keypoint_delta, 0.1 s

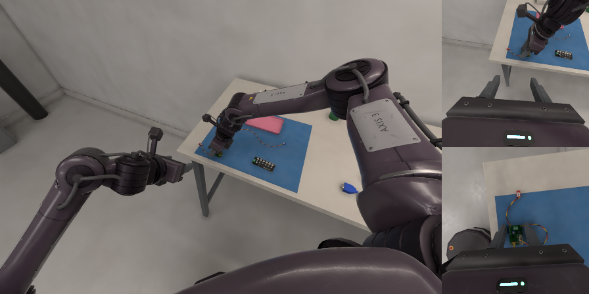R -28 616 499, -31 94 15, 44 0 90, 39. L -130 473 333, 25 72 65, 93 0 -36, 66. Camera 632, 0 77 64, 100 0 0

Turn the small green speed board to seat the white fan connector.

R500500500498500495502500504 L500500500
